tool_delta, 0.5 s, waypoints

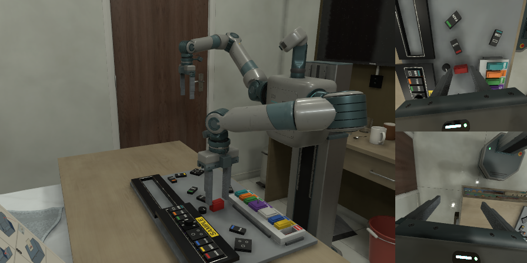R -57 290 1709, 0 100 0, 40 0 -92, 128. L 67 490 896, -1 100 0, 83 0 55, 56. Base. Camera 545, 0 28 96, 100 -1 0

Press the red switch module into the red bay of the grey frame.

R500500500 L500500508500500499475 B500500500
